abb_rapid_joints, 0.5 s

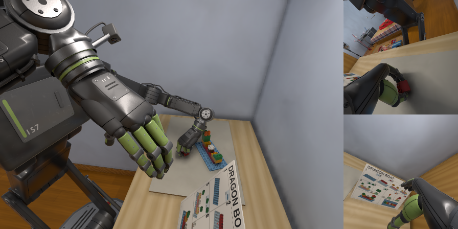R joints 107 27 -72 106 -105 103 -105, 463 -58 438, 0 0 -100, 100 0 0, 96, tips 15 -12 123, 21 106 124, 4 106 125, -13 107 122, -28 104 102. L joints 37 46 -36 65 87 -103 -120, 410 361 29, 0 -1 -100, 57 82 -1, 26, tips 15 -25 124, 23 -65 126, 6 -66 125, -10 -42 56, -22 -42 51. Torso joints 443. Base. Camera 611 -230 648, -35 77 -54, 91 41 -1
T_ROB_R: MoveAbsJ [106.5,27.0,-72.0,106.5,-105.4,102.8,-105.2], vmax, fine, tool0;
T_ROB_R: g_MoveTo 96.0;
T_ROB_R: Set_thumb [14.9,-12.0,123.1];
T_ROB_R: Set_index [21.1,105.6,124.2];
T_ROB_R: Set_middle [3.9,106.3,125.3];
T_ROB_R: Set_ring [-12.5,106.7,121.6];
T_ROB_R: Set_little [-28.2,104.4,102.2];
T_ROB_L: MoveAbsJ [36.6,46.0,-35.6,64.7,87.2,-103.3,-119.6], vmax, fine, tool0;
T_ROB_L: g_MoveTo 25.8;
T_ROB_L: Set_thumb [14.7,-24.6,124.3];
T_ROB_L: Set_index [23.3,-65.1,125.8];
T_ROB_L: Set_middle [5.7,-65.6,125.3];
T_ROB_L: Set_ring [-9.8,-42.3,56.2];
T_ROB_L: Set_little [-22.2,-42.1,51.0];
Set_torso [443.1];
Set_base [0.0,0.0,0.0];

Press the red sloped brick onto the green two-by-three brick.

T_ROB_R: MoveAbsJ [106.5,26.9,-72.0,106.3,-105.4,102.8,-105.2], vmax, fine, tool0;
T_ROB_L: MoveAbsJ [36.7,45.4,-35.9,63.2,86.7,-102.9,-120.6], vmax, fine, tool0;
T_ROB_L: g_MoveTo 11.3;
T_ROB_L: Set_thumb [16.9,-51.1,115.5];
T_ROB_L: Set_index [21.6,-51.2,121.6];
T_ROB_L: Set_middle [5.4,-53.4,120.4];
T_ROB_L: Set_ring [-9.8,-42.4,55.9];
T_ROB_L: Set_little [-21.6,-41.4,50.6];
Set_base [0.1,-0.1,0.0];
